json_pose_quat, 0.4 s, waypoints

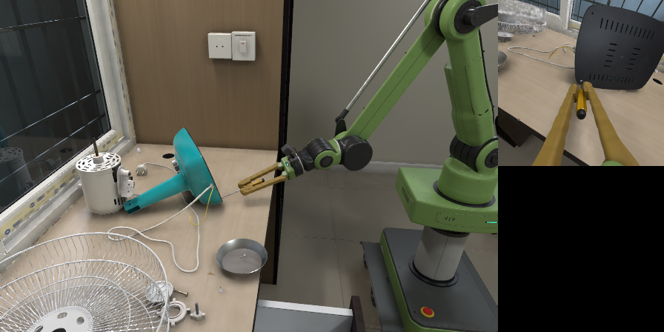R 341 -782 52, 29 -88 -37, -80 -43 42, 8. Camera 1252 -644 606, -88 -12 -46, -13 99 0
{"arm": {"position": [0.341, -0.782, 0.052], "rotation": [0.426, 0.763, -0.318, 0.367], "gripper": 0.008}}

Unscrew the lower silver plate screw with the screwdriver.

{"arm": {"position": [0.342, -0.782, 0.050], "rotation": [0.487, 0.804, -0.179, 0.292], "gripper": 0.000}}
